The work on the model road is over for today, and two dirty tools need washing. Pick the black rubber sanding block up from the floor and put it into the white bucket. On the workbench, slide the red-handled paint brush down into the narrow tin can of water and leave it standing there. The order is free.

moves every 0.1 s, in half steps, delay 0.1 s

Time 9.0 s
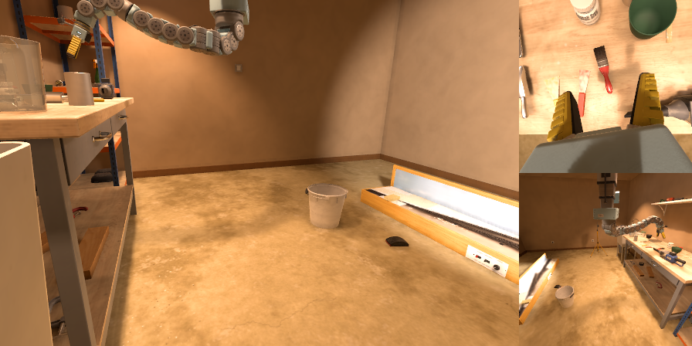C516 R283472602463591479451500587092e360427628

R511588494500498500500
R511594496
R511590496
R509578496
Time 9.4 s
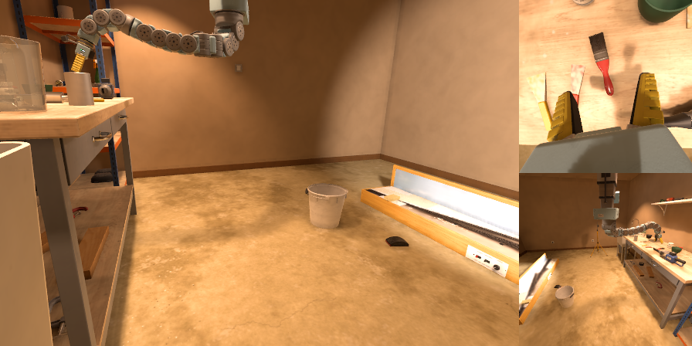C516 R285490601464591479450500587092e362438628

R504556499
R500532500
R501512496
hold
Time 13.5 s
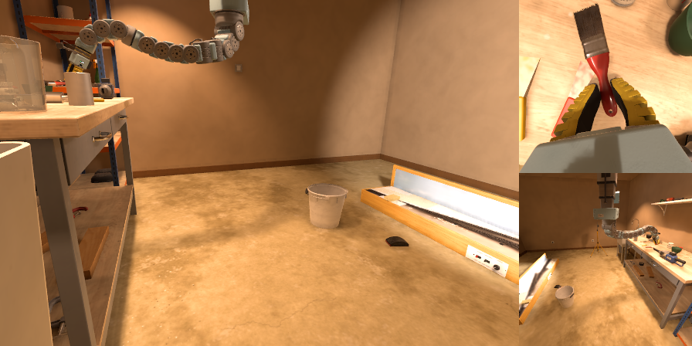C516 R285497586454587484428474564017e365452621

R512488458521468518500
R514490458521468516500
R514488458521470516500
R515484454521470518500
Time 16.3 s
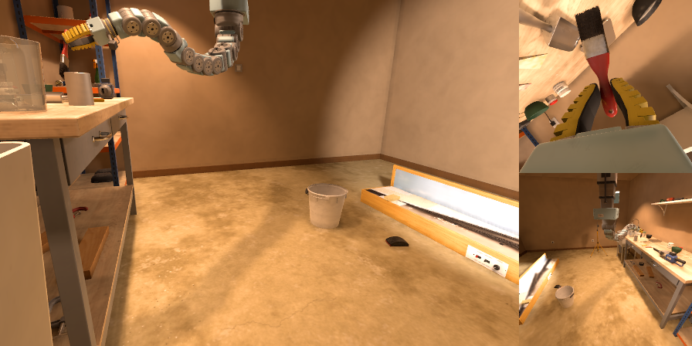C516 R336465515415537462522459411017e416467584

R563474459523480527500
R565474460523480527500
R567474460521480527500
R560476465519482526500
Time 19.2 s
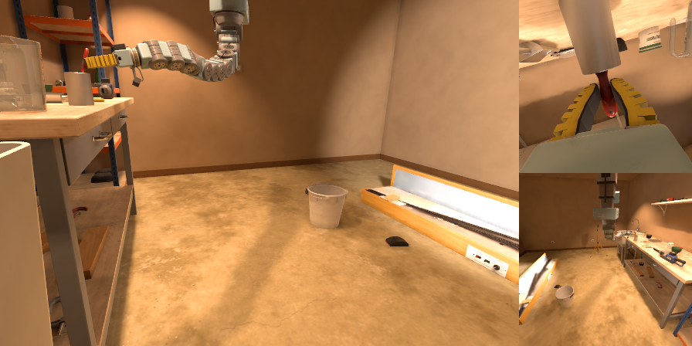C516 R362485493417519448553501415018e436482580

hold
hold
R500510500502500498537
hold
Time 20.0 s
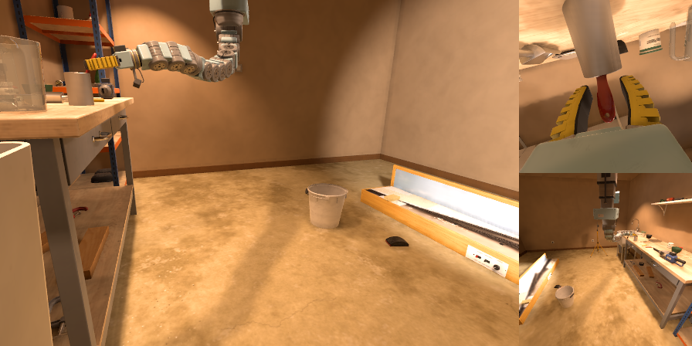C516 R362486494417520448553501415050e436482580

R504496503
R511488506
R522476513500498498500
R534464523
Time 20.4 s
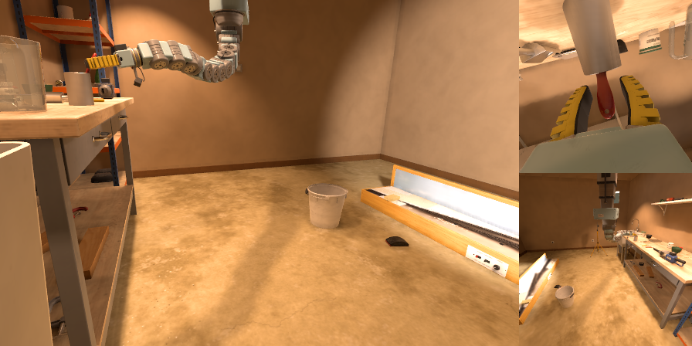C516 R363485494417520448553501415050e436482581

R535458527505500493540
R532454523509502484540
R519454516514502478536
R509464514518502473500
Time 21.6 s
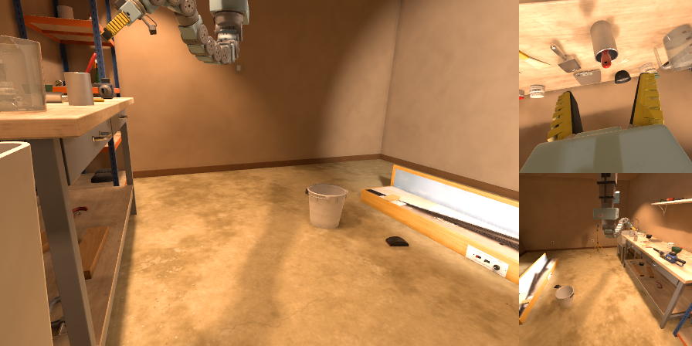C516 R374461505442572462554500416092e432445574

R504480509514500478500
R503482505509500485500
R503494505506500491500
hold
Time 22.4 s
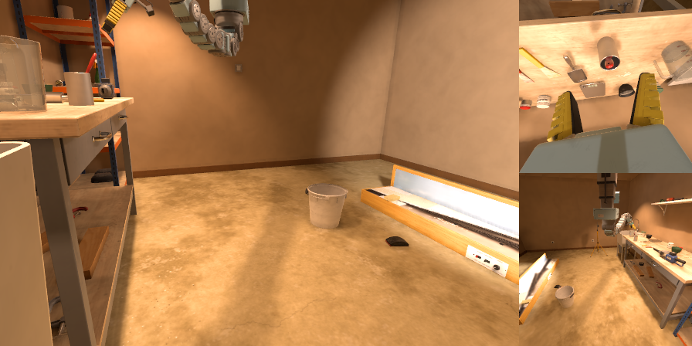C516 R375456507455584471554500416092e427427572

B499501501
B498505502
B497510504
B494516506
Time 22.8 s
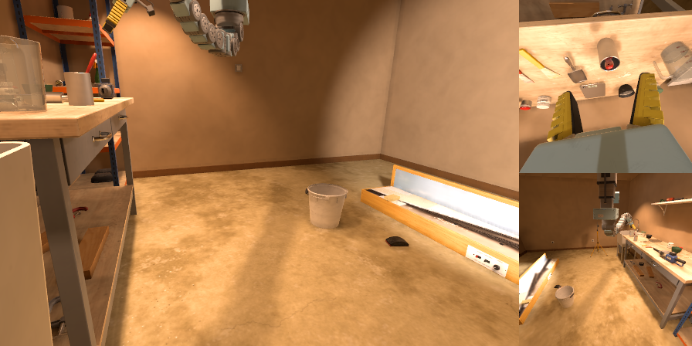C516 R376456507455584471554500416092e428426572

B492521507
B491526509
R500500500 B489530511
B487535513
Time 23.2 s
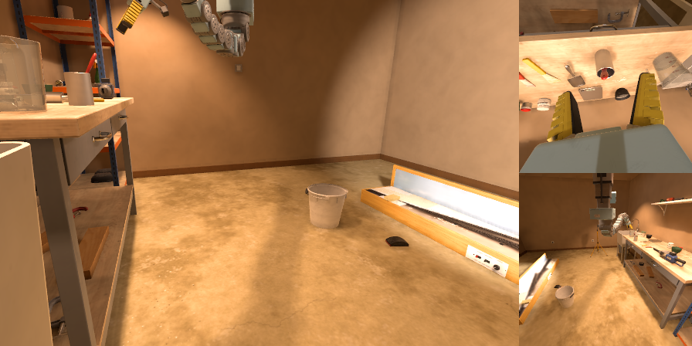C516 R393456509456584469557500418092e445426576

B487540515
B486544517
B485548518
B485552519
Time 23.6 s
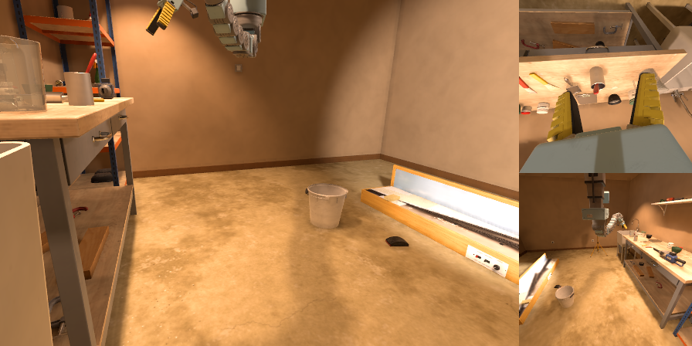C516 R417456511457584468560500420092e464426580

B484556520
B484559521
B485562522
B486565523
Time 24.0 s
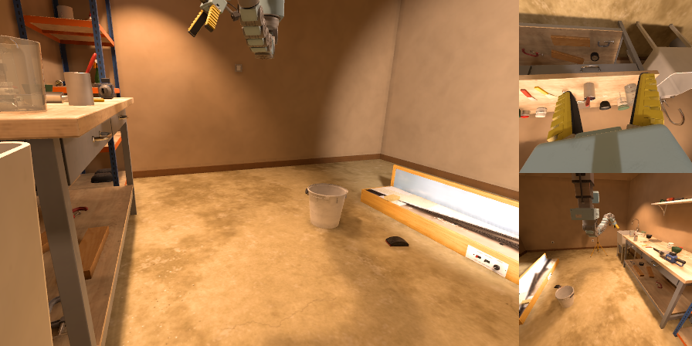C516 R455456517459584465565500424092e497426588

B486567524
B486569525
B488570525
B490571525
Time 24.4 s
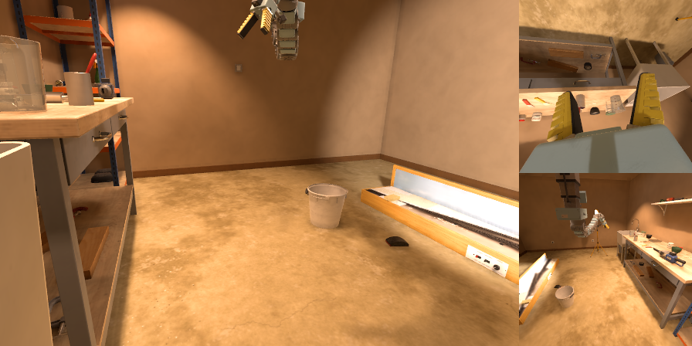C516 R500456524462584462570500429092e537426598

B491571525
B492571525
B493571524
B495569524
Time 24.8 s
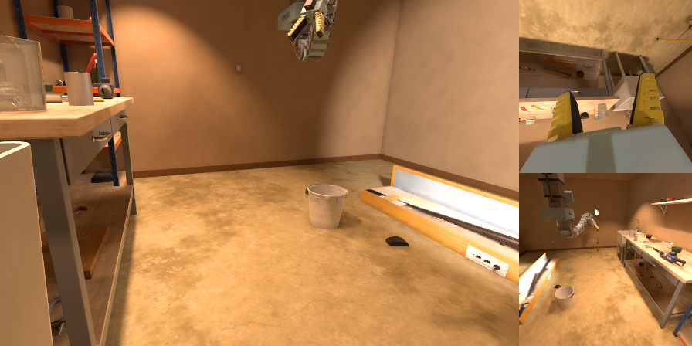C516 R548456532465584459576500435092e579426609

B497567523
B498565523
B499563522
B500560521
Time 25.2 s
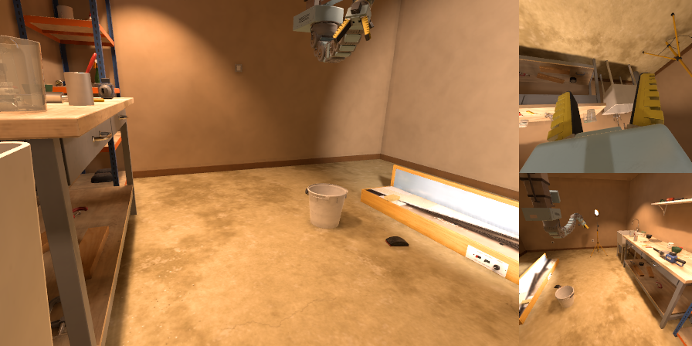C516 R593456542468584457580500440092e618426620

B501556519
B502552518
B502548517
B503544516
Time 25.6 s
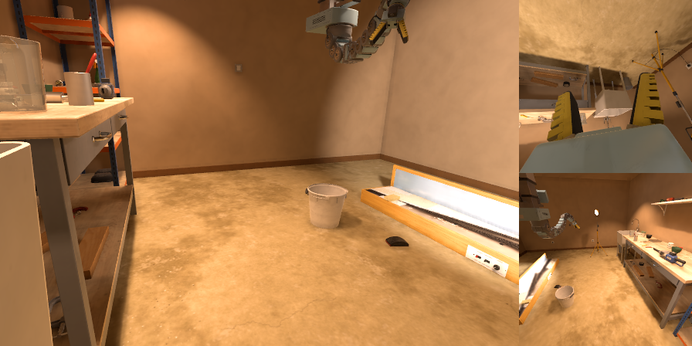C516 R635456551471584455584500446092e658426633

B503539514
B503534512
B503529510
B502524508
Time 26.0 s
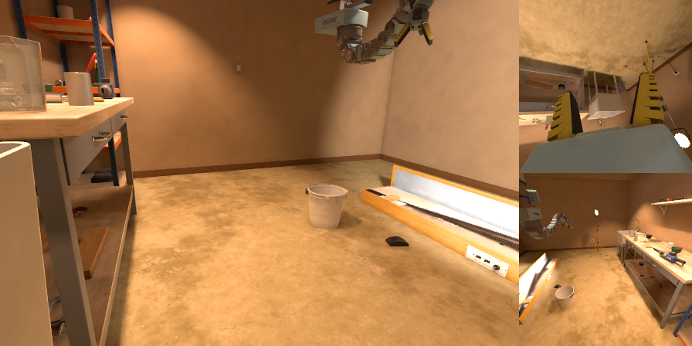C516 R658456557473584454586500449092e675426638

B502519507
B502513505
B501507503
hold
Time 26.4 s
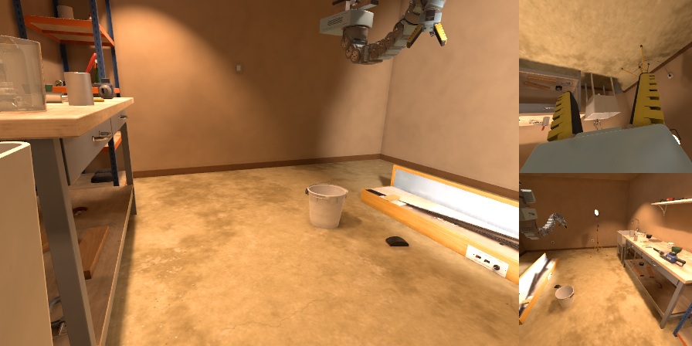C516 R671456561474584453587500451092e686426642

hold
hold
hold
R506512501500502498500
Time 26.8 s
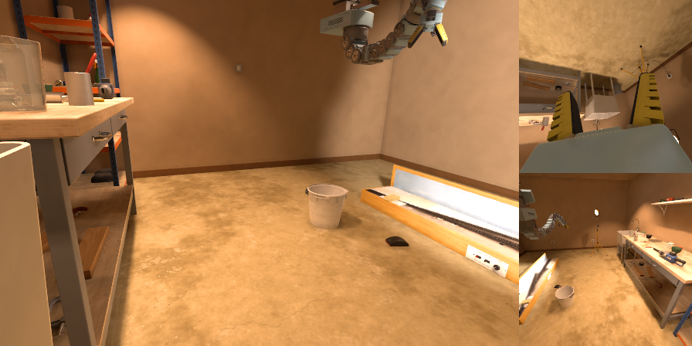C516 R672456561474584453587500451092e686426643

R512528502501504494500
R523550507502508488500
R533570511503510484500
R540586514503512482500
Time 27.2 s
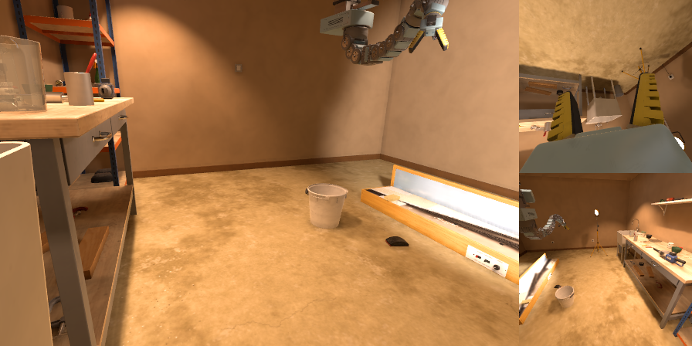C516 R676464562478587455585495447092e687434643

R542594514504514480500
R542596516504514480500
R539596518506514481500
R538600522506514481500
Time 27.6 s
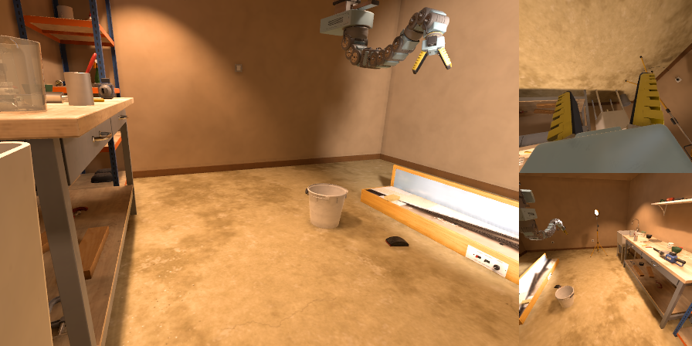C516 R684482565485590459578486439092e688445644

R538596522505514483500
R538598526505512483500
R538594526505512483500
R535594529505512485500
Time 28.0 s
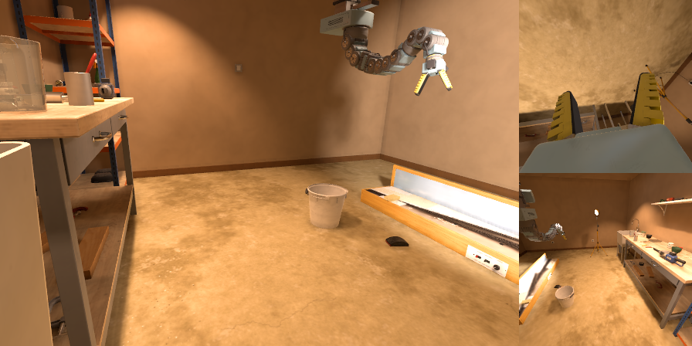C516 R692505570493594466569480430092e687460647

R533594531505512485500
R530594534505514485500
R531594537507512485500
R532596543507512485500
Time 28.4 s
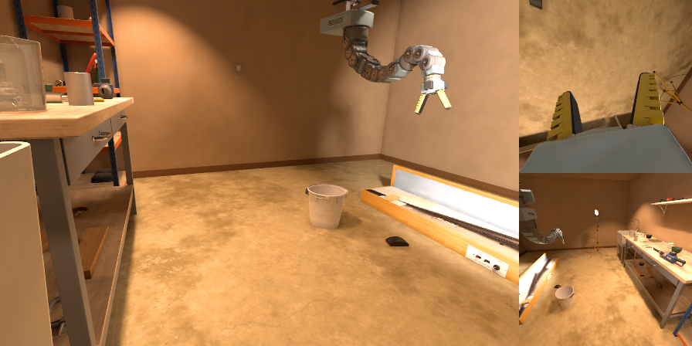C516 R701529578501596471557475422092e687479652

R530592543507512485500
R528594546507512487500
R526588546507512487500
R526590554507512487500
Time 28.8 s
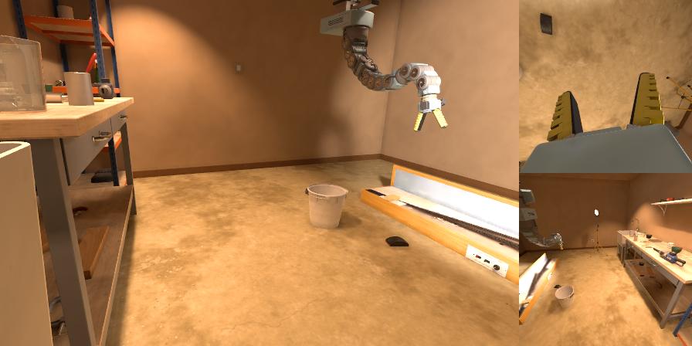C516 R707547587508597476548475416092e687490658

R526588556507512487500
R526584556509512487500
R523584558509512487500
R522582562509512487500
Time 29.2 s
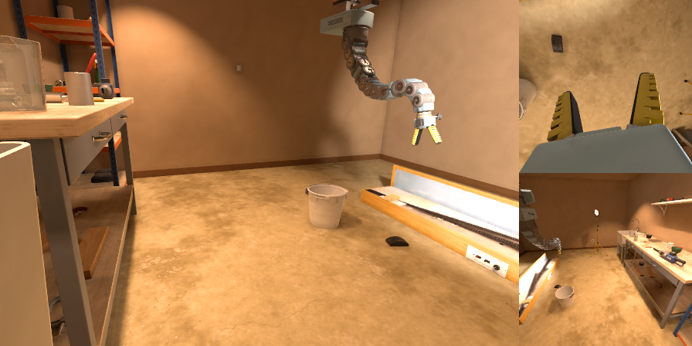C516 R713569601516597482536477410092e686506669

R523580568509512487500
R521578567509512487500
R521576569509512487500
R520574575510512490500
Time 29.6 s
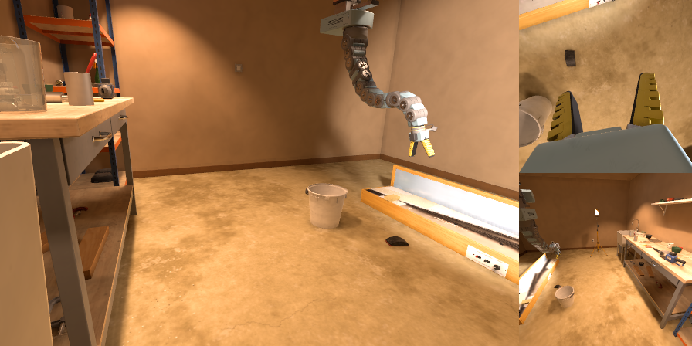C516 R718587615523596487525481405092e685519679

R519570579510512490500
R519568577511514488500
R517568581513514488500
R518562585513512488500
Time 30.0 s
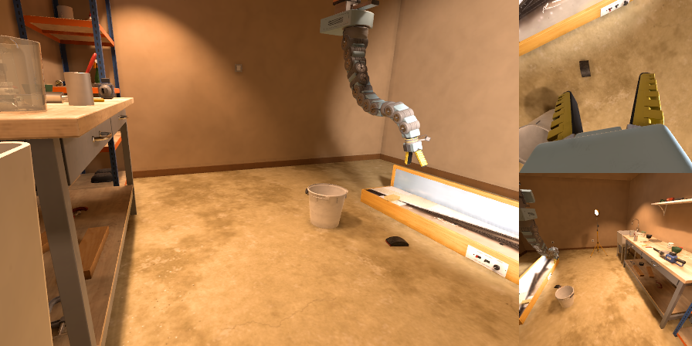C516 R721601631529595492516487402092e684527689

R519558587513512488500
R516552583512512490500
R513544570510512492500
R510532555507508493500
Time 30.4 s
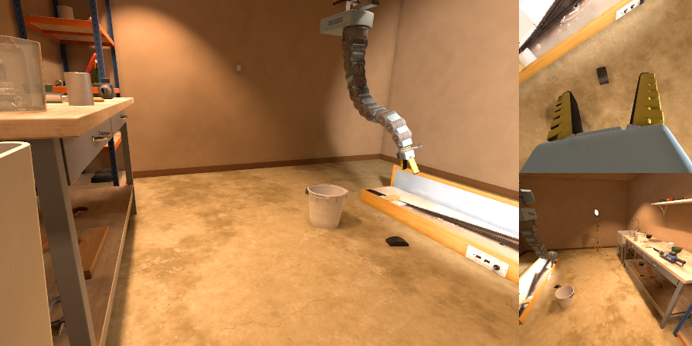C516 R726615651537593499504497400092e683537705

R506518534505504495500
R504506511502502498500
R501504506
hold
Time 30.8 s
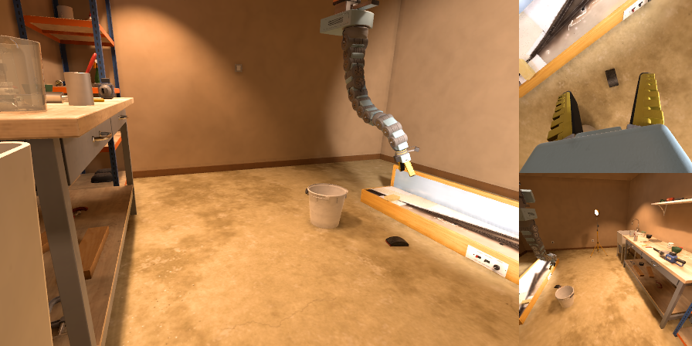C516 R727619658539592500501500400092e683538708

hold
hold
R500504500
R500510500e502508500
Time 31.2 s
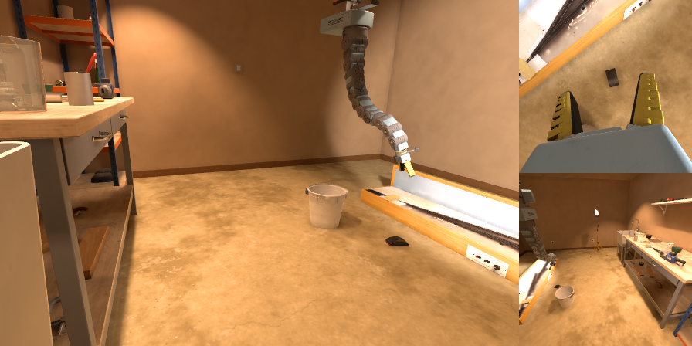C516 R727619658539592500501500400092e683538708

R498516500e502518502
R500520500e500524502
R500528500e500528500
R500534500e500534500
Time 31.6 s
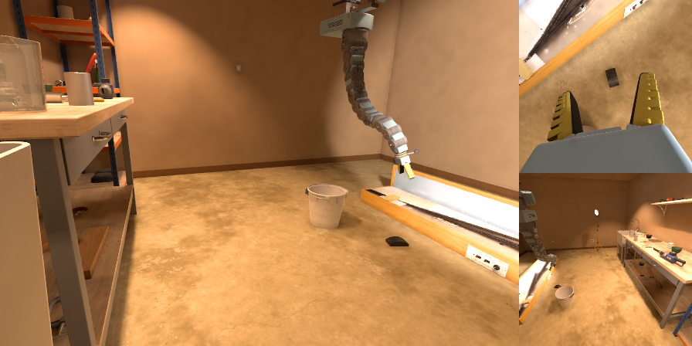C516 R727623658539592500501500400092e683542708

R500540502e500540500
R500544500e500542500
R500550500e498542498
R500546498e498540498
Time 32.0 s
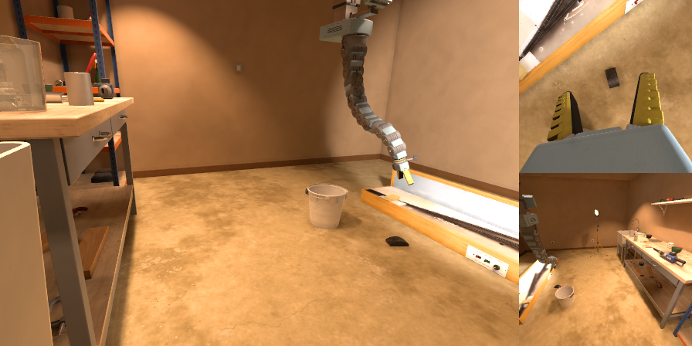C516 R727633658539592500501500400092e683550708

R500540498e500540500
R500538498e502540502
R500538500e500540502
R500538498e500540500
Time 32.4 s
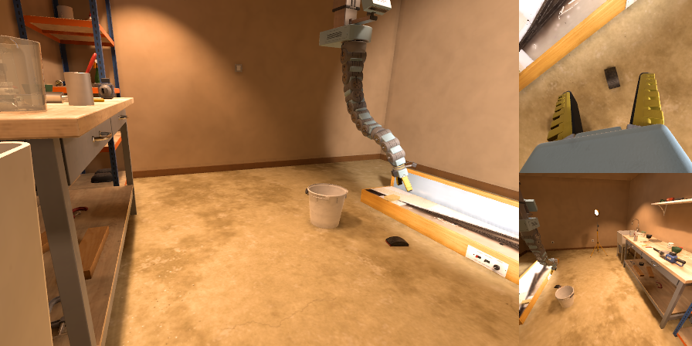C516 R727644658539592500501500400092e683562707

R500540498e500540500
R500542500e500540500
R500538500e500540502
R500538500e500540500
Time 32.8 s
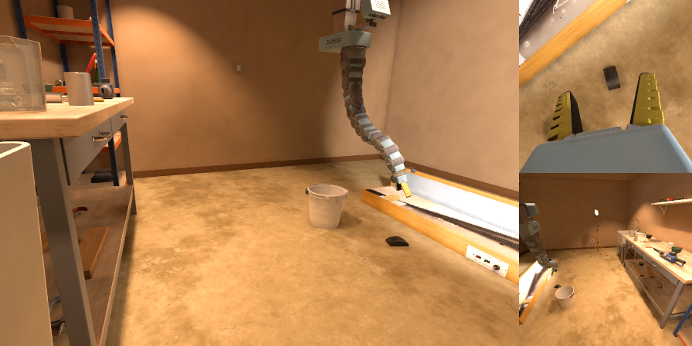C516 R727652658539592500501500400092e683568707

R500540500e500538500
R500540500e500538500
R500536498e500538500
R500536500e500538502
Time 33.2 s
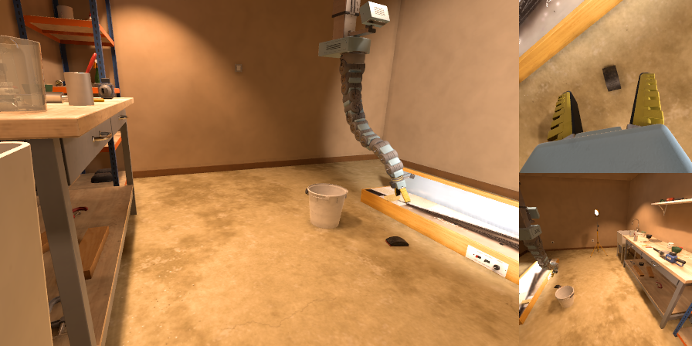C516 R727661658539592500501500400092e683577707

R500538500e500538502
R500540500e500538500
R500538500e500538500
R500536500e500538500
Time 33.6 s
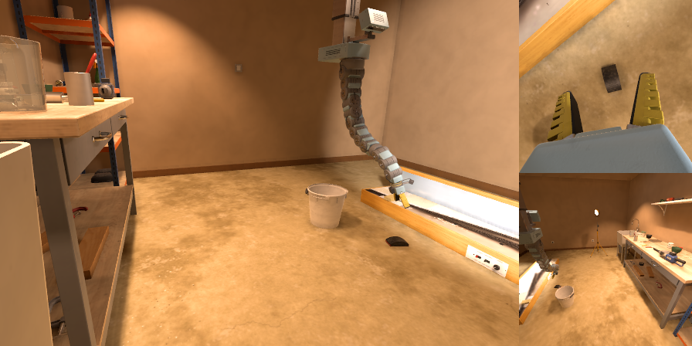C516 R727669658539592500501500400092e683586707

R500538500e500538500
R500538500e500538500
R500538500e500538500
R500538500e500538500
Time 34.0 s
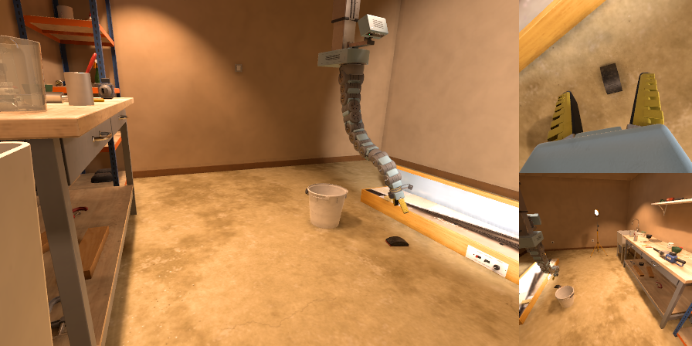C516 R727679658539592500501500400092e683596707

R500536500e500538502
R500536500e502538502
R500538500e502540500
R500542500e500542500
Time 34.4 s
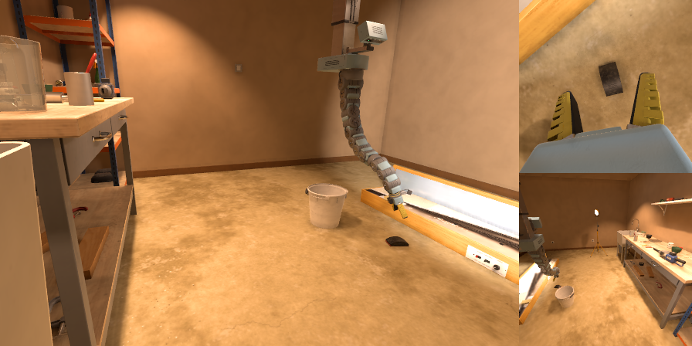C516 R727687658539592500501500400092e683605707

R498542500e498542500
R500540500e500540500
R500538500e500540500
R500536500e500540502
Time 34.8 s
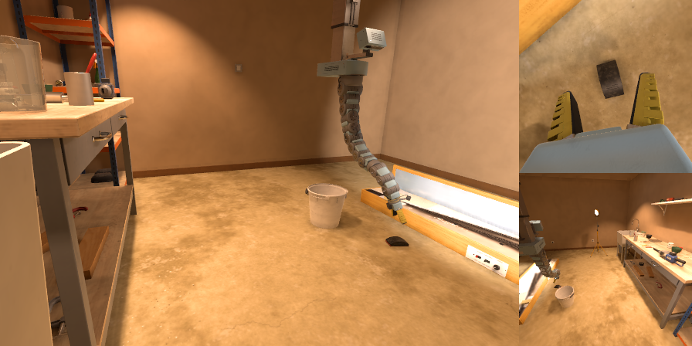C516 R727695658539592500501500400092e683612707

R500538500e500540500
R500540500e500540500
R500542500e500540500
R500540500e500540500
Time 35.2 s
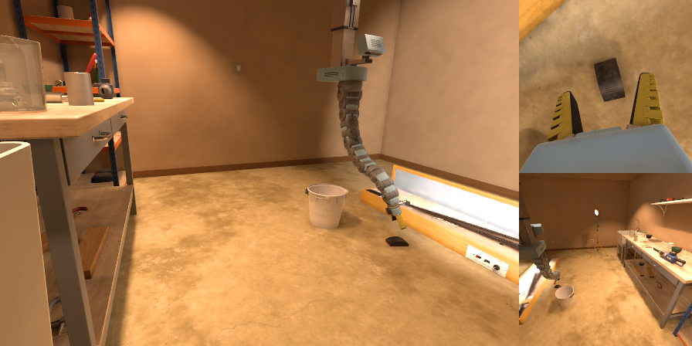C516 R727705658539592500501500400092e683623707

R500540500e500540500
R500540500e500540502
R500536500e500540502
R500528500e501538504
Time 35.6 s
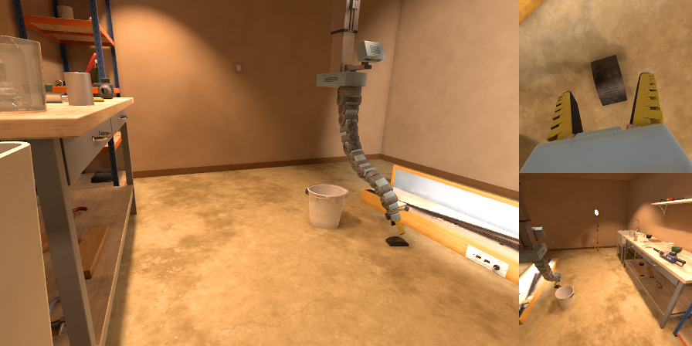C516 R727713658539592500501500400092e683630707

R500522500e501530504
R500518502e500520502
R500512502
hold
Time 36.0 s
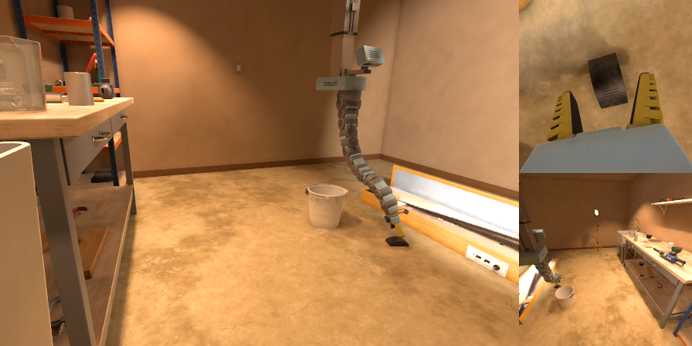C516 R727717658539592500501500400092e683637708

hold
hold
R502512500
R506526501
